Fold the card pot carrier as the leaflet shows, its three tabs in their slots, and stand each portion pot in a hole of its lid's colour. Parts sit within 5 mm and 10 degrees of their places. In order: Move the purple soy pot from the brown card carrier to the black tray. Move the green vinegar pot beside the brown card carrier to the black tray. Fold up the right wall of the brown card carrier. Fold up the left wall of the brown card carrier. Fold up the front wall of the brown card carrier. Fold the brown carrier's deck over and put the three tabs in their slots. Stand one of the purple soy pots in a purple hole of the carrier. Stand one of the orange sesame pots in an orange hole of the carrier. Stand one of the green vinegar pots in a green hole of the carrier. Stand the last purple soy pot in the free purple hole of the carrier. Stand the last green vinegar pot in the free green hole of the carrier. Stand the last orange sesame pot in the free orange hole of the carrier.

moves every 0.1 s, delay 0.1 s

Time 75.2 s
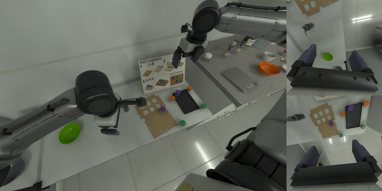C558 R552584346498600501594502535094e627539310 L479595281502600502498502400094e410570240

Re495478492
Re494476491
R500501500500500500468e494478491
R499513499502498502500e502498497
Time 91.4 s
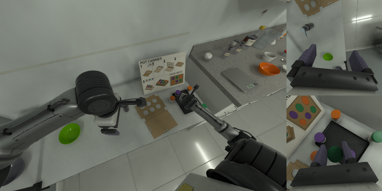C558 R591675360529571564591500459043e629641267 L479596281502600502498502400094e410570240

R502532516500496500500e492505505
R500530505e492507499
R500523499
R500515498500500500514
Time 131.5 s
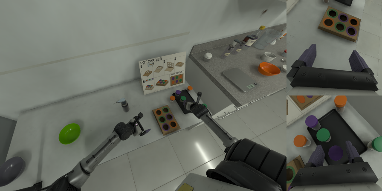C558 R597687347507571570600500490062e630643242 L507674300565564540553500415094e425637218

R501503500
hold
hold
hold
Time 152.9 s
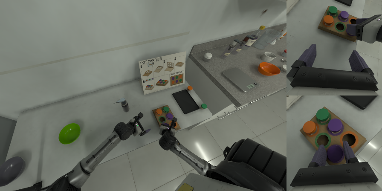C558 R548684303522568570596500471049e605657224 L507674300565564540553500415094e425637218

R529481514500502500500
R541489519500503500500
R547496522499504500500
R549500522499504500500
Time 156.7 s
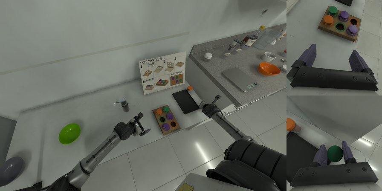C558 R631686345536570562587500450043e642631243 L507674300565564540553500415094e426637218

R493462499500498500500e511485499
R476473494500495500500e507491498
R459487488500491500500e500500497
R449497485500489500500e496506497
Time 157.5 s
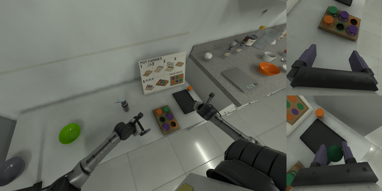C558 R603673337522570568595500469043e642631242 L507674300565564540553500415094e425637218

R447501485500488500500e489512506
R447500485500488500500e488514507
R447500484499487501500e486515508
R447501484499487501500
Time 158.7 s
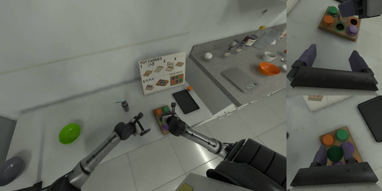C558 R542675319488570571599500517043e620651250 L507674300565564540553500415094e426637218

R498520499500499500500
R500522500
R500522500
R500518500
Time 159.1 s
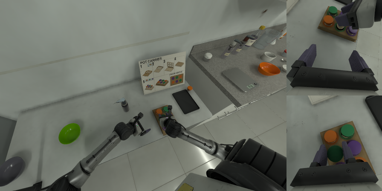C558 R541684318487570570598500518043e620651249 L507674300565564540553500415094e425637218

R500514499500500500514
R500508500500500500506
hold
hold
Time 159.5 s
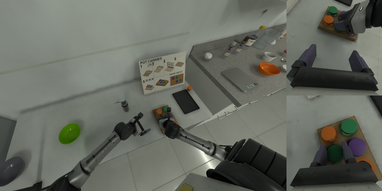C558 R541689318487570570598500518051e619652248 L507674300565564540553500415094e425637218

hold
hold
hold
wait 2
R501486500
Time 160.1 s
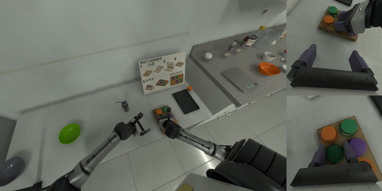C558 R541688318487570570598500518049e619652248 L507674300565564540553500415094e425637218

R503474502500501500513e504497504
R515473514500503500500e509493509
R527483527500505500500e514490513
R537491537501507500500e518486516
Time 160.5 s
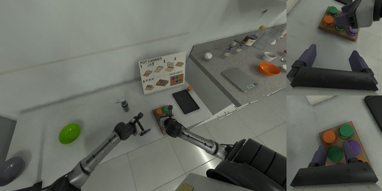C558 R544680321489570571599500516058e623649252 L507674300565564540553500415094e426637218

R541497540501508500500e518485515
R543500541501508500500e516485514
R542500540501509500500e514486514
R542500540501509500500e512487514
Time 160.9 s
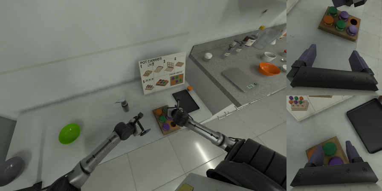C558 R561679338496569572600500505062e630643258 L507674300565564540553500415094e425637218

R542500541500508500500e510488515
R543500541500508499500e508489515
R542500540501509499500e506490516
R542500540501509500500e505490517
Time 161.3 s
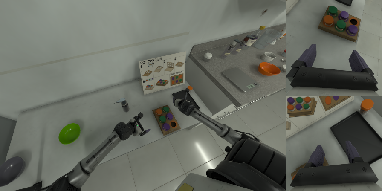C558 R578679355505569572600500493062e633638264 L507674300565564540553500415094e425637218

R542500540501508500500e503491518
R542499541501508500500e501492519
R542500540501508500500e499492520
R542500540501508500500e498492522
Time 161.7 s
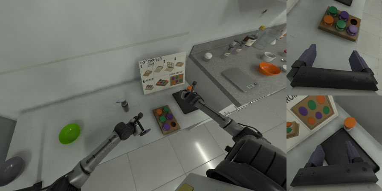C558 R595679371514568572598500481062e634635272 L507674300565564540553500415094e425637218

R541500538501508499500e497493523
R534500532500507499500e496495521
R525500524500505500500
R513500513500503500500
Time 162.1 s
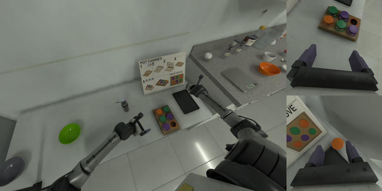C558 R611679386521567571596500471062e632632280 L507674300565564540553500415094e425637218

hold
hold
hold
hold
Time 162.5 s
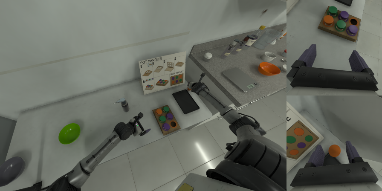C558 R613679388523567570595500469062e632631281 L507674300565564540553500415094e425637218

R498509503
R496518506
R497523507
R500521506500500500475
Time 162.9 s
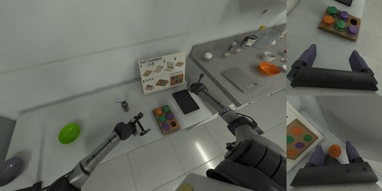C558 R612683390523567570595500469062e629634283 L507674300565564540553500415094e425637218

R501515503
R501508501
hold
hold
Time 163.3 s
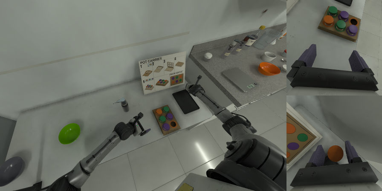C558 R612689391523567570595500469050e626635284 L507674300565564540553500415094e425637218

hold
hold
hold
hold
R500487500
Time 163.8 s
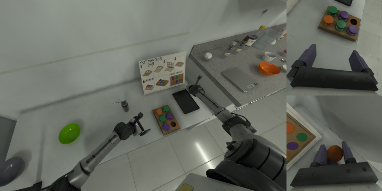C558 R612689391523567570595500469043e626635284 L507674300565564540553500415094e425637218

R500473500e510490498
R499461498e515486497
R495461492
R486473477500501500500
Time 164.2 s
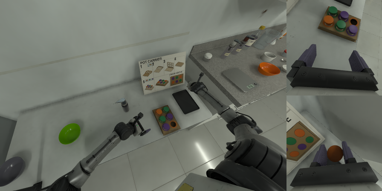C558 R611676389523567570595500469043e632631282 L507674300565564540553500415094e425637218

R477488462500502500500
R472499453500503500500e501516469
R471501452500503500500
R471502452500503500500
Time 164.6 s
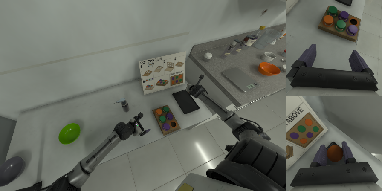C558 R601672372525567570594500466043e634635272 L507674300565564540553500415094e425637218

R471501453500503500500
R471501452500503500500e492517471
R470501452500503500500
R470502452500503500500
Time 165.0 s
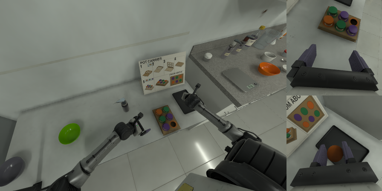C558 R590672353528567569593500463043e631641260 L507674300565564540553500415094e425637218

R471501453500503500500
R471501452500503500500e486515472
R471501452500503500500e483516471
R470502452500503500500
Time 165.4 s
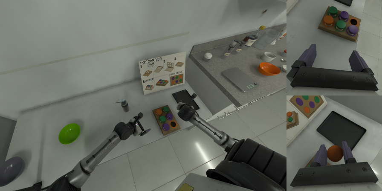C558 R578673333531567568591500459043e626647249 L507674300565564540553500415094e425637218

R471501453500503500500
R471500453
R473502455500502500500
R479508466500502500500
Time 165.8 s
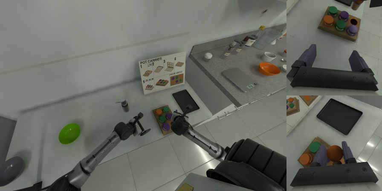C558 R566673314533567567590500456043e619652239 L507674300565564540553500415094e425637218

R487514480
R495518492
R499520498
R500521500
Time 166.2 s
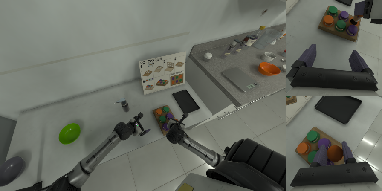C558 R563680308534567566589500455043e616653234 L507674300565564540553500415094e425637218

R500522500
R500519500
R500514500500500501514
R500508500500500501506
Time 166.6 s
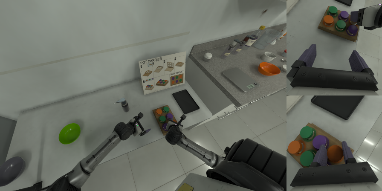C558 R563687308534567566589500455043e616653234 L507674300565564540553500415094e425637218

hold
hold
hold
hold
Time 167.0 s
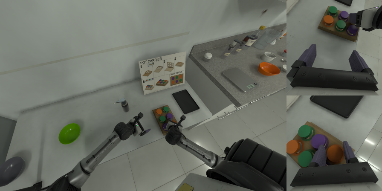C558 R563688308533567566589500455049e616653234 L507674300565564540553500415094e425637218

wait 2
R500490500e498501497
R500480499e498501498
R497472494e498500498
R494470488500500500531
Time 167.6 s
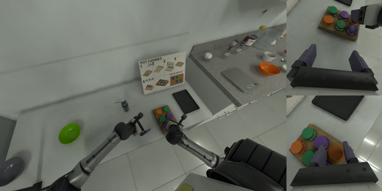C558 R563681308533567566589500455049e616653233 L507674300565564540553500415094e425637218

R489473478
R485479471
R486485473
R490490481
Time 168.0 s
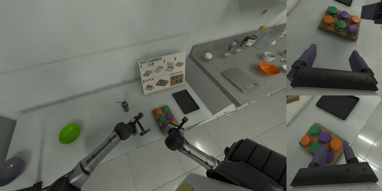C558 R557672298533567566589500455056e613654228 L507674300565564540553500415094e426637218

R495495491
R498498497
hold
R500500500
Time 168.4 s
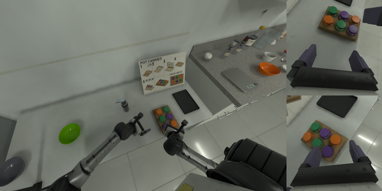C558 R556671295533567566589500455080e612654226 L507674300565564540553500415094e425637218

hold
hold
hold
hold
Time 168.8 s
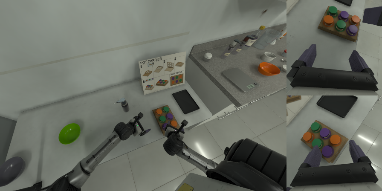C558 R556671295533567566589500455080e612654226 L507674300565564540553500415094e425637218

hold
hold
hold
hold
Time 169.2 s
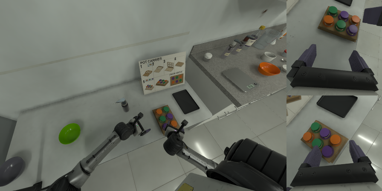C558 R556671295533567566589500455080e612654226 L507674300565564540553500415094e425637218

done
